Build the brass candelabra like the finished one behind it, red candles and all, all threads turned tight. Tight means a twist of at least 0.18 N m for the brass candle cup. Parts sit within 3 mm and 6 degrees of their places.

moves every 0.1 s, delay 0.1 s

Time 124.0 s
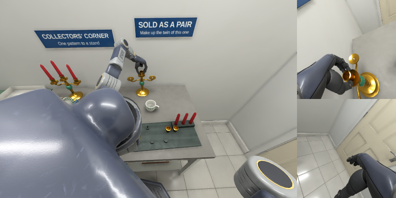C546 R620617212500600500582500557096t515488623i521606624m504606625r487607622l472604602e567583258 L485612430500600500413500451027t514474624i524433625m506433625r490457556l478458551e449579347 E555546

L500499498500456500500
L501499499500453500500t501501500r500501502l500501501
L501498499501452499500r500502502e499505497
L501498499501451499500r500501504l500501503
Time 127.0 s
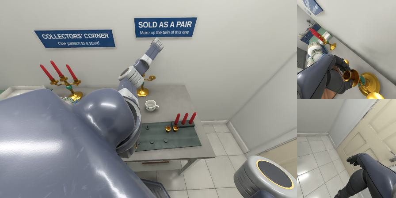C546 R620617212500600500582500557096t515488623i521606624m504606625r487607622l472604602e567583258 L485612431500600500596500472023t515472624i524434626m507435625r490460562l479461556e475574354 E555546

L500499498500541500500t500490497i499506498m499504498r500500497l500500498
L500499498500547500500l500499498e457519484
L500499498500550500500r500499497l500499498
L500499498500551500500t499489497m500505498l500499498
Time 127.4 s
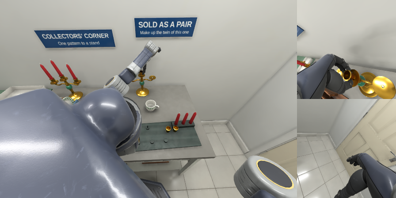C546 R620617212500600500582500557096t515488623i521606624m504606625r487607622l472604602e567583258 L485612431500600500563500423022t516472624i524434625m506436625r491460559l479460553e457583348 E555546

L500498498500550499500t499490498i499507499e472509484
L500498498500550499500r499499499l500499499
L500499498500549500500
L500499498500548500500i498508498r499498499
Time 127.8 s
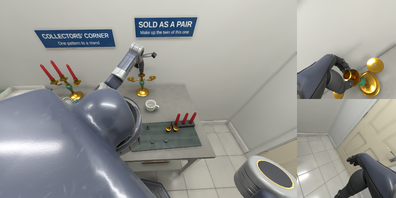C546 R620617212500600500583500557096t515488623i521606624m504606625r487607622l472604602e568583258 L485612430499600500493500400022t516471624i524434626m506435625r490459557l478459551e444588341 E555546

L501499498499548499500
L501499498499548499500
L501498497500542499500
L500499497500535500500
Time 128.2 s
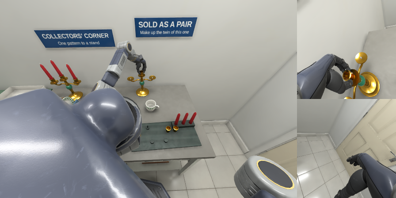C546 R620617212500600500582500557096t515488623i521606624m504606625r487607622l472604602e568583258 L485612431499600500429499430022t515471624i524434626m506435625r490457556l478459551e445584343 E555546

L500499498500531500500
L500498497500521500500
L500498497500509500500
L500498497
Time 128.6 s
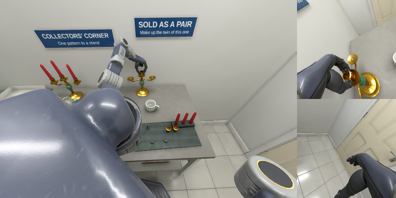C546 R620617212500600500583500557096t515488623i521606624m504606625r487607622l472604602e567583258 L485612431500600500406500467022t514472624i524435626m506435625r490457556l478459551e454574350 E555546

hold
Lt500491498i500506499m500505499
Lt500496499i500502499m500502499
L500499497500498500500t500501500i500499500m500499500
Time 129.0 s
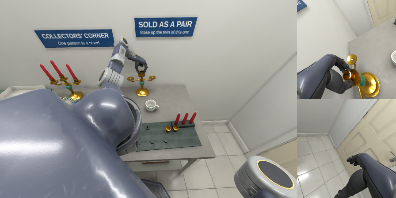C546 R620617212500600500583500556096t515488623i521606624m504606625r487607622l472604602e568583258 L485612431500600500405500469022t514472624i524435626m506435625r490457556l478459551e455573350 E555546

L500499497500488500500t500502500i499498500m500498500e486511493
L500499497500475500500t501503500i499497500m500497500
L500499497500469500500t501504500i500496500m500496500
L499499498500463500500
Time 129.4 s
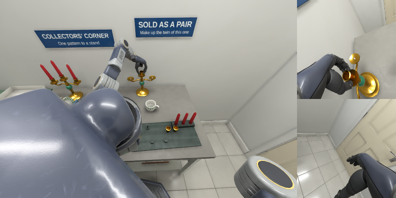C546 R620617212500600500582500557096t515488623i521606624m504606625r487607622l472604602e568583258 L485612430500600500416500446028t514475624i523432626m506432626r490457556l478459551e449578347 E555546

L500499499500457500500t500502500i500498500
L501499499501453500500i500498500r500500501l500500501
L501498499501452500500i500499500r500500503
L501498499500451499500r500501503l501502505e506499504
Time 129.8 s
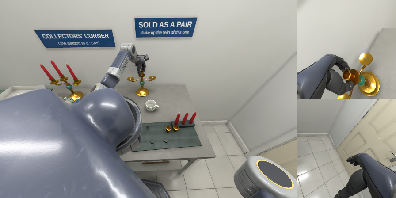C546 R620617212500600500583500557096t515488623i521606624m504606625r487607622l472604602e568583258 L485612430499600500465500406033t514477624i523429626m506430625r490458557l478459552e443587341 E555546

L500499499500450499500i500501500r500502507l500501503
L500498499500450500500l501503504
L500498499500450500500t501500500m501500500r500500504l501502503e532488519
L500499499500449500500r500500502l501501503
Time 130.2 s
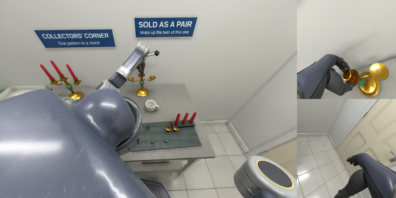C546 R620617212500600500583500556096t515488623i521606624m504606625r487607622l472604602e567583258 L485612431500600500538500407033t514477624i524429626m506429625r490460563l478461556e448586344 E555546

L499499499500449500500r500500502
L500498498500454501500
L500498497500461501500l500500501e543476513
L500499498500466500500
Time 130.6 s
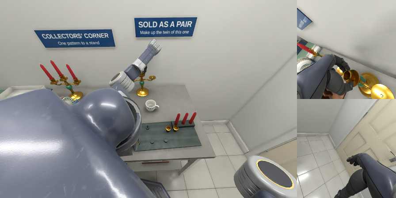C546 R620617212500600500583500556096t515488623i521606624m504606625r487607622l472604602e567583258 L485612431500600500589500455033t515477624i523430626m507430625r490460565l479461558e466579352 E555546

L499499498500473500500
L500499497500486500500
hold
Ll501499501
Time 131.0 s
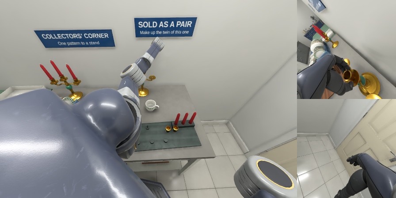C546 R620617212500600500583500556096t515488623i521606624m504606625r487607622l472604602e567583258 L485612430500600500599500485033t515477624i523430626m507430625r490460566l478462559e480570354 E555546

hold
Lt500495500i500507500m500505500
hold
Li500507500m500505500
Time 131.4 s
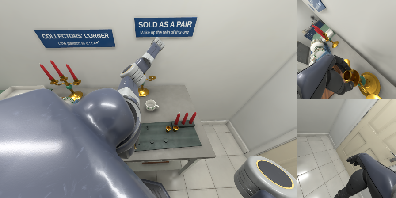C546 R620617212500600500583500557096t515488623i521606624m504606625r487607622l472604602e567583258 L485612431500600500599500485028t515475624i524432626m507432626r490460566l479461560e480570354 E555546

Lt500501500i500502499m500506500
Lt500501500
Lt500499500i500504499m500501500
Lt500493499i499506499m499501499l500500499
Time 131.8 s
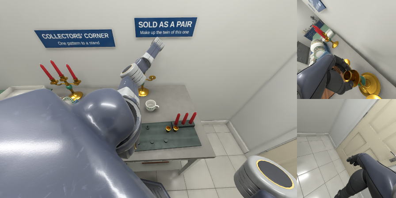C546 R620617212500600500583500557096t515488623i521606624m504606625r487607622l472604602e567583258 L485612431500600500599500484025t515475625i524434626m507436626r490460566l479461560e480570354 E555546

Lt501489498i499507499m499502498r500500497l500500497
L500499498500505500500m500503498
L500499499500517500500i499508498m500504498r500500497
L500499498500527500500r500500497l501499498
L499499498500533500500t500492498l501499498
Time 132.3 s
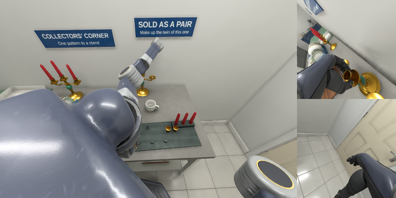C546 R620617212500600500582500557096t515488623i521606624m504606625r487607622l472604602e567583258 L485612431500600500596500473022t515473624i524435626m506436625r490460563l479461557e475573354 E555546

L500499498500540500500t500491498m500505499r500500497l501499498e457519487
L500499498500547499500m500504499r500500497l500500498
L500499498500550499500t500490498i499508498l500500498
L501499498500550500500t500490497m500505498r500499497l500500498e465513482
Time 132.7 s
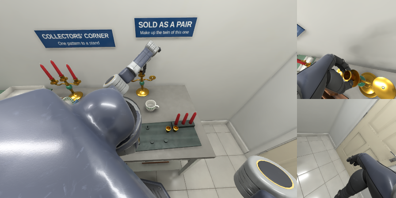C546 R620617212500600500583500557096t515488623i521606624m504606625r487607622l472604602e567583258 L485612431500600500565500424022t516473624i524435626m506436625r490460560l479460554e457582349 E555546

L501499497500550500500t500489497i498509498l500499498
L501499497500551500500
L501499498500550500500i498510497r500499499l500499499
L500499497499548499500m500506498l500499499
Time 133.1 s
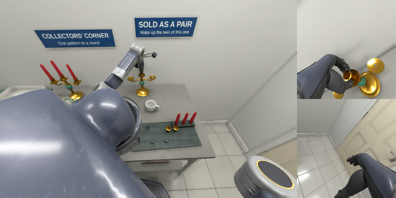C546 R620617212500600500582500557096t515488623i521606624m504606625r487607622l472604602e568583258 L485612430499600500494500400022t515472624i524434626m506436625r490459557l478459552e444587341 E555546

L500499497499548499500e502488506
L500499498500548500500r499499499
L500498497500542500500
L500498497499535500500
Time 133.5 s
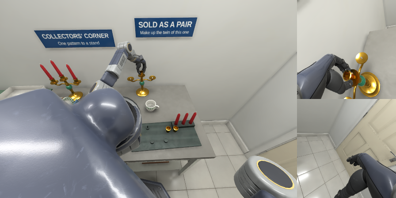C546 R621617212500600500582500557096t515488623i521606624m504606625r487607622l472604602e568583258 L485612431499600501430500429022t515472624i524435626m506436625r490458556l478458551e444583343 E555546

L500499497499532500500
L500498496499523499500
hold
hold
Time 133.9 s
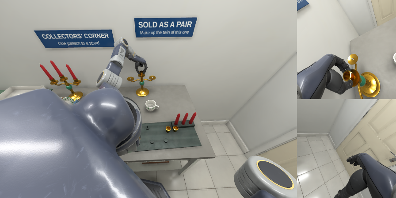C546 R620617212500600500583500557096t515488623i521606624m504606625r487607622l472604602e567583258 L485612431500600501406500467022t515472624i524435626m506436625r489458556l478458551e453573350 E555546

hold
Lt501490498i499508498
L500499496500497501500t501496499i499504499m500502499
L499499497499485501500t500501500i500499500m500499500e491518493
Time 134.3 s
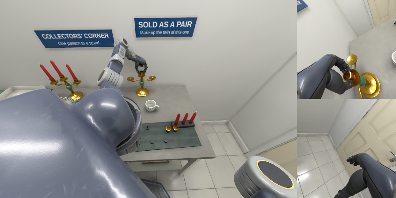C546 R620617212500600500583500556096t515488623i521606624m504606625r487607622l472604602e567583258 L485612431500600501405500468022t514473624i524436626m506436625r489458556l478458551e454573350 E555546

L499498497499473500500t500502500i500498500m500498500
L499498497500467500500t501503500i500497500m500497500
L499499497500461500500t501504500i500496500m500497500
L500500498500455500500t500502500
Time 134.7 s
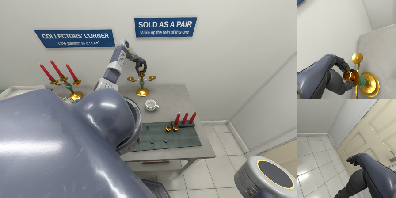C546 R620617212500600500583500556096t515488623i521606624m504606625r487607622l472604602e568583258 L485612431499600500425499433028t514475624i524432626m506432626r489458556l478458551e447583345 E555546

L501500499500452500500t500501500m500499500e494512491
L501499499500451499500
L501498498501451499500i500498500m500499500r500500501l500500501
L501498499501450500500i500499499r500500503l501502503
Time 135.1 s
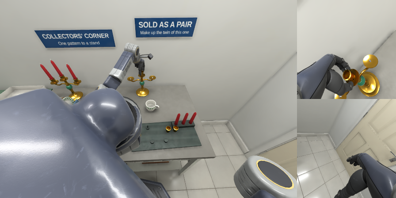C546 R620617212500600500583500556096t515488623i521606624m504606625r487607622l472604602e568583258 L485612430500600500488500401032t514477624i524430626m506430626r489458556l478458551e444589341 E555546

L500499499500449500500r500501503l501503504e526489517
L500499499500448500500m500500499r500502507l500501504
L500498499500448500500i499501500l500501502
L500498498499449500500r500500504l500500502
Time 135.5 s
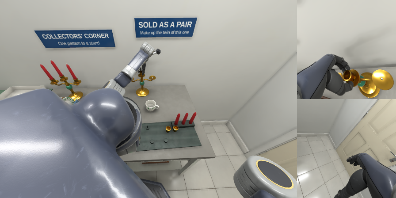C546 R620617212500600500583500557096t515488623i521606624m504606625r487607622l472604602e567583258 L485612431500600501560500420033t514477624i524429625m506430625r490459561l478460555e454586346 E555546

L500499497499456500500t501500500r500500502l501500502
L501499497500465500500r500500502
L500499498500470500500l501500502
L499499498500474500500
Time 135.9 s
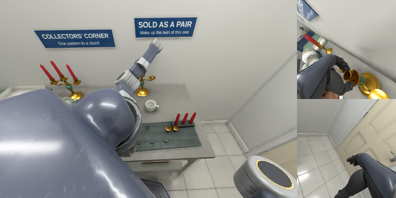C546 R620617212500600500582500557096t515488623i521606624m504606625r487607622l472604602e567583258 L485612431500600500595500469032t515477624i523430625m506430625r490460565l478460557e472578353 E555546

L500499497500485500500r500500501
Ll500500501
hold
hold
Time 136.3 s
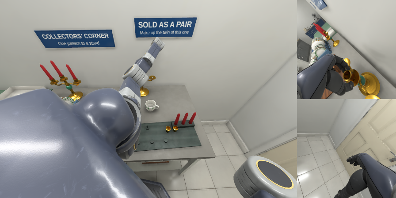C546 R620617212500600500583500556096t515488623i521606624m504606625r487607622l472604602e567583258 L485612430500600500599500488032t515477624i523430625m506430625r490460566l478460559e482571354 E555546

hold
hold
Lt500495500i500505500m500504500
hold
Lm500504500
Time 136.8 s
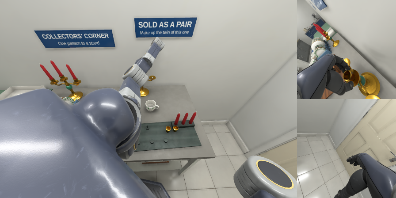C546 R620617212500600500583500556096t515488623i521606624m504606625r487607622l472604602e567583258 L485612431500600500599500488028t515475624i523432625m506431625r490460566l478460559e482571354 E555546

Lt500499500i501500500m500504500
Lt500501500m500504500
Lm500504500
Lt500496499i499503499m500500499
Lt500492498i499505499m500502499r500500498l501500499
Lt500494499i499503499m500501499r500500497l501500497
Lm500502499
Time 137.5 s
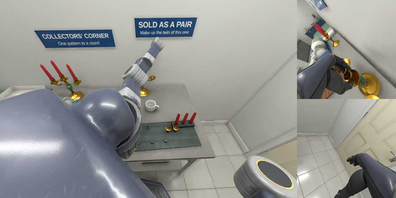C546 R620617212500600500583500556096t515488623i521606624m504606625r487607622l472604602e567583258 L485612431500600500599500488024t515474624i524434625m506435625r490460566l478460559e482571354 E555546

L499498499500507500500t501494499i500504499m500503499r500500497
L499498499500519500500t501493499r500500497l500500498e474516498
L499499498500527500500m500504499l500500498e462518496
L499499497500530500500t500492498i499504499r500500497l500499498
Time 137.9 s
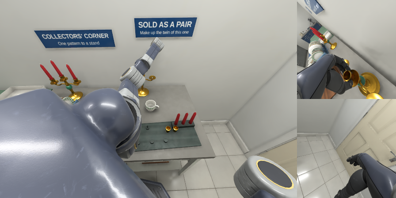C546 R620617212500600500582500557096t515488623i521606624m504606625r487607622l472604602e567583258 L484612431500600500597500475023t515473624i524434625m506435625r490460562l479460556e476575354 E555546

L500499498500538500500t500490497r500499497l501499498
L500499498500547500500t499493498m500503499l501499498e456521484
L500499498500551500500t499492498r500499497l500499498
L500499498500552500500t498493499
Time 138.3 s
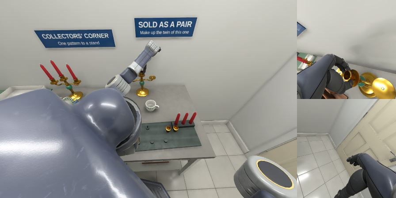C546 R620617212500600500583500557096t515488623i521606624m504606625r487607622l472604602e567583258 L485612431499600500567500426022t516472624i524434625m506436625r490459559l479459553e458583349 E555546

L500499498500552499500t498492498m500504498r500499498l500499498e469510483
L500499498499551499500t498491498i499506499m500505498
L500499498500550500500r500499499
L500499498500550500500t499491498r500499499
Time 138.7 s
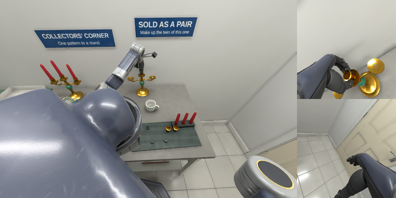C546 R620617212500600500583500557096t515488623i521606624m504606625r487607622l472604602e568583258 L485612431499600500496500400022t516472624i524434625m506435625r490458557l478458551e445588342 E555546

L500499498499550499500m500506498
L500499498499549499500
L501499497500542499500
L500499497500534499500
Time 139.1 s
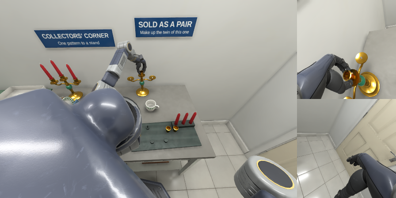C546 R620617212500600500582500557096t515488623i521606624m504606625r487607622l472604602e568583258 L485612431499600500429499429022t515472624i524434625m506435625r490458556l478458551e445584343 E555546

L500499498499530500500
L500499497499526500500
L500499497500515500500t500493498i500504499m500504499r499499500
Lt500494498
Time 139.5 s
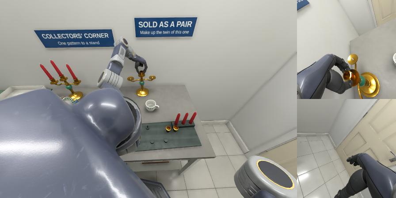C546 R620617212500600500583500557096t515488623i521606624m504606625r487607622l472604602e568583258 L485612431500600500405500468022t515472624i524434625m506435625r490458556l478458551e455573350 E555546

L500498497t501492498
Lt501491498i499505499m500505498
Lt501494499i499503499m500504499
Lt500499500i500501500m500501500
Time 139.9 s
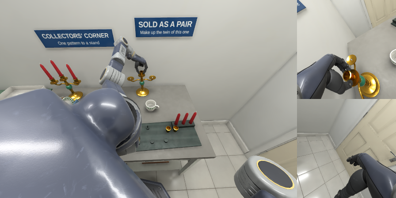C546 R620617212500600500583500556096t515488623i521606624m504606625r487607622l472604602e568583258 L485612431500600500404500472022t514472624i524435625m506435625r490457556l478458551e456571351 E555546

L500499497500495500500t500501500i500499500m500499500
L499499497500484500500t500502500i500497500m500497500e481518491
L499499497500475500500t500503500i500496500m500496500
L500499497500471500500
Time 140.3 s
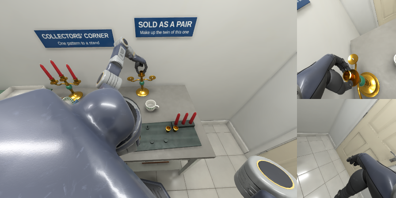C546 R620617212500600500583500557096t515488623i521606624m504606625r487607622l472604602e567583258 L484612430500600500410500457027t514474624i524432625m506432625r490457556l478458551e452575349 E555546

L501499498500465500500
L501499499500457500500e491526485
L500499499501452500500i500499500
L500498499501451500500m500499500r500500503l500501501
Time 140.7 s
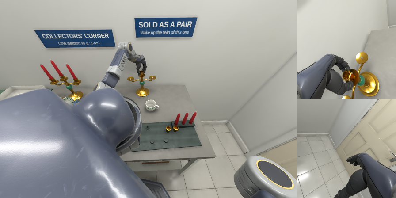C546 R620617212500600500583500556096t515488623i521606624m504606625r487607622l472604602e568583258 L485612430499600499447499415031t514476624i524430625m506430625r490457556l478458551e445586342 E555546

L500498499500451499500t501500500r500502506l501502505
L501498499500450499500r501504505l500502504
L501499499500449500500t501500500r500502505l501502506e523492514
L500499499500448501500r500499503l500501504
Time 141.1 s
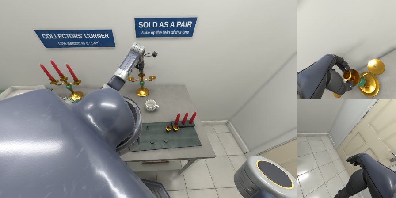C546 R620617212500600500583500557096t515488623i521606624m504606625r487607622l472604602e568583258 L485612431501600500519500402032t515476624i524429625m506429625r490460561l478460555e448590342 E555546

L499499499500448501500r500499503l500501504
L500499498500448500500r500500502l500500502
L500498498500453500500e545474518
L500498497500462501500r500501501
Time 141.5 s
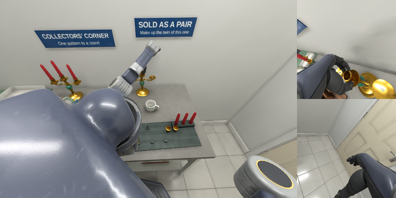C546 R620617212500600500583500556096t515488623i521606624m504606625r487607622l472604602e567583258 L485612431500600501582500443032t515476624i524429625m506429625r490459565l478461559e463584350 E555546

L499498498500468500500
L500499498500472500500r500500501
L500499497500484500500
L500499497500495500500
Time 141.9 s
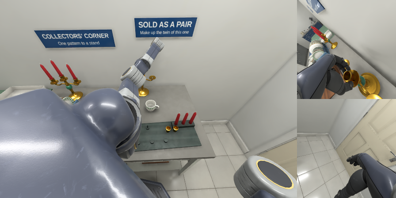C546 R620617212500600500583500556096t515488623i521606624m504606625r487607622l472604602e567583258 L485612431500600500599500485032t515476624i524429625m506429625r490460566l478461559e480573354 E555546

L499499498
hold
hold
Lt500495500i500505500m500505500
hold
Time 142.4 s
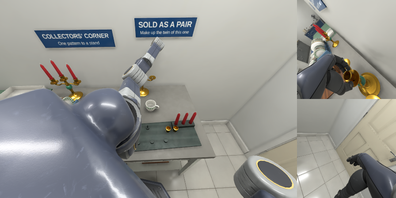C546 R620617212500600500583500556096t515488623i521606624m504606625r487607622l472604602e567583258 L485612431500600500599500486032t515476624i524429625m506429625r490460566l478461559e482571354 E555546

Li500506500m500505500
Lt500501500i499506500m500506500
Li499501500
Lt500496499i499502499m500501499
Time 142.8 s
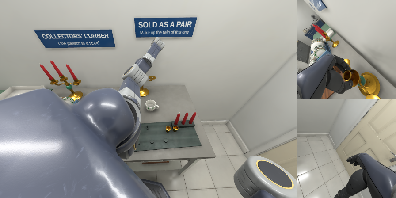C546 R620617212500600500583500557096t515488623i521606624m504606625r487607622l472604602e567583258 L485612431500600500599500486024t515474625i524434626m506434626r490460566l478461559e482571354 E555546

Lt501490498i499503499m500501499r500500498l501500499
Lt501487497i500505498m500502498r500500497l501500497
L500499498500503500500t501490498i500505499
L499499498500514500500t501492498r500500497
